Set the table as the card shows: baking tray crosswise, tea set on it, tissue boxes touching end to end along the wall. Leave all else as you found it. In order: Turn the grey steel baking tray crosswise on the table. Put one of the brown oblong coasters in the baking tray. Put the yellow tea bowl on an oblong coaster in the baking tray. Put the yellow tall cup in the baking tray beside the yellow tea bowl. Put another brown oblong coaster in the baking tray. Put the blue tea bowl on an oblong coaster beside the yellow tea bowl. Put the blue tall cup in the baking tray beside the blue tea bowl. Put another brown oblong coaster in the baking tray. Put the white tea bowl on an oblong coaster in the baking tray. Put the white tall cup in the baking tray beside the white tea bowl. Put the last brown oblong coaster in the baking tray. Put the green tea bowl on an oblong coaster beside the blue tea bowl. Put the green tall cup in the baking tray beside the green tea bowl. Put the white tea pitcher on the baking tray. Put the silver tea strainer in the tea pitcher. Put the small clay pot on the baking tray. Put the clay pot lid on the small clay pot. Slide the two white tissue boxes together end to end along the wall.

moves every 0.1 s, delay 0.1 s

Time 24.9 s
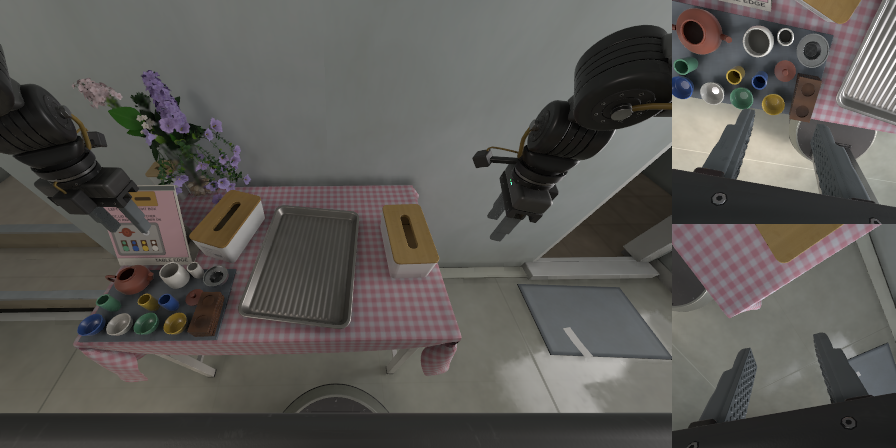C550 R582602333500600500533500594050e629512295 L402595326499600499600501497050e364509280 E500550

R463512515500520500500 L525518515
R461512516500520501500 L525519515500501500500
R461512516500520501500 L526519515500502500500e517511528
R463512516500520500500 L526518515e515514526
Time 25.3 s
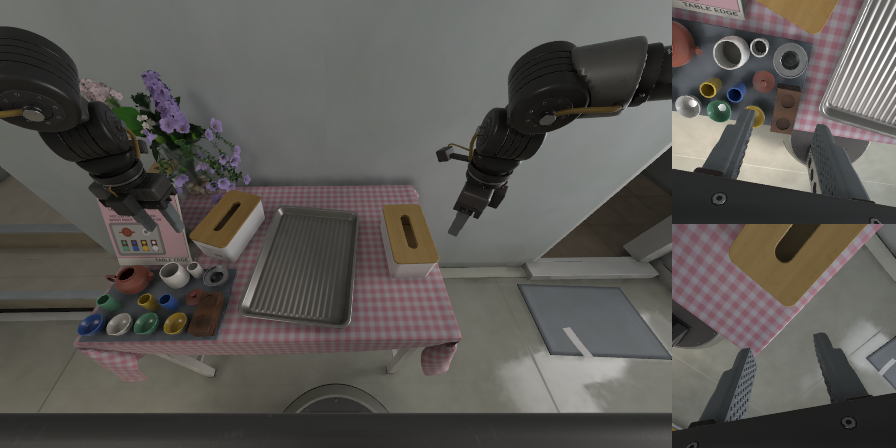C550 R567607339500600500559500581050e616514307 L413603332499600500600501495050e371511291 E500550

R462512516501520500500 L526518515e518512525
R462512516501520500500 L525518514500501500500
R462512516500520500500 L526518514500502499500
R462512516500520500500 L526518515
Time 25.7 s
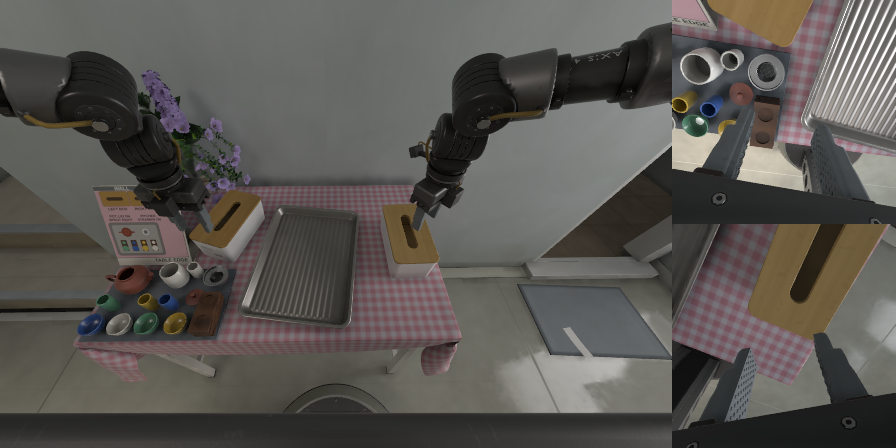C550 R551612346500600500579500561050e602518316 L424610338499600499600501493050e379515302 E500550

R462512515501520500500 L526519515501502500500
R462512515501520500500 L525519515
R463512515500520500500e461513513 L525519514500502500500
R462512516500520501500e461513511 L523520513
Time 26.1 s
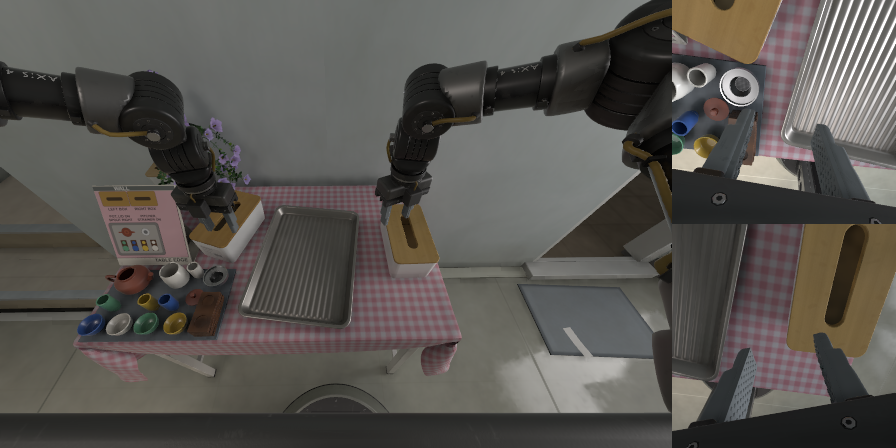C550 R536617352501600500593500536050e587523323 L434618345500600500600500491050e389520311 E500550

R462512516501519501500 L520521511
R463514515501519500500 L515524509501501499500
R466517513501519500500 L511527506
R475526510500517500500 L505528503501501500500
